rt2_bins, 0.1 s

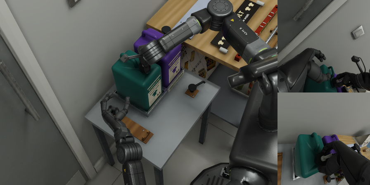R 555 -230 273, 2 2 -100, 58 -81 -1, 43, tips 13 16 124, 24 74 125, 6 74 125, -10 43 56, -22 42 51. L 561 -13 330, 13 -99 0, -99 -13 0, 50, tips 15 -14 124, 24 -79 126, 6 -80 126, -10 -40 66, -21 -39 60. Base. Camera 127 541 1397, 29 -47 -83, -91 -41 -8

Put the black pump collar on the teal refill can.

0 128 128 128 129 128 87 181 128 128 128 128 128 128 128 128 128 128 128 128 128 128 128 128 128 128 128 128 128 121 128 128 128 128 128 128 128 128 128 128 128 128 128 128 128 128 128 128
